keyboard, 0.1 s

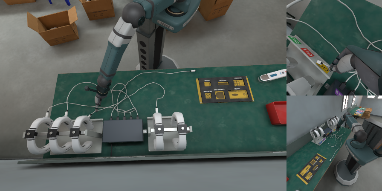R -328 907 226, -25 47 -85, -24 82 52, 0, tips 15 40 125, 17 49 125, 6 44 65. Base. Camera 989, -3 94 33, 100 3 0

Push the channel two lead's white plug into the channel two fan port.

> d1 w10 middle 0 1 -1
